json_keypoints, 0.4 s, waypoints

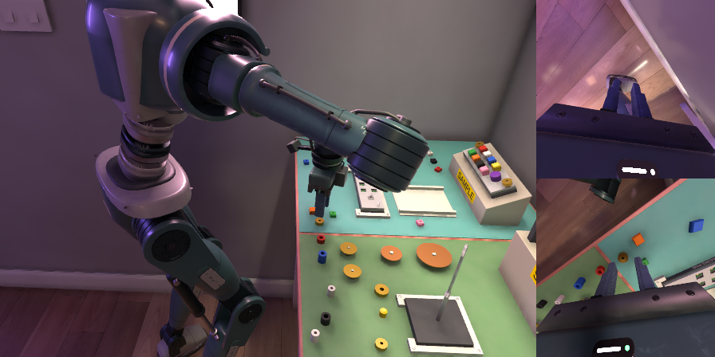R 268 -272 852, 0 0 -100, 82 57 0, 32. L -7 320 404, -2 -1 -100, 100 1 -2, 21. Base. Camera -250 -831 1454, 45 68 -57, 84 -54 1
{"right": {"points": [268.4, -272.7, 972.0, 247.2, -287.0, 851.9, 289.5, -257.5, 852.0]}, "left": {"points": [-4.3, 321.2, 523.6, 13.1, 319.7, 403.1, -27.5, 319.4, 404.1]}, "base": [0.0, 0.0, 0.000]}

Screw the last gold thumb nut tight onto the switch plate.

{"right": {"points": [264.1, -274.9, 957.6, 244.3, -290.8, 837.5, 283.8, -257.7, 837.6]}, "left": {"points": [-4.1, 321.2, 523.5, 13.2, 319.7, 403.1, -27.4, 319.4, 404.1]}, "base": [-0.1, 0.1, 0.000]}
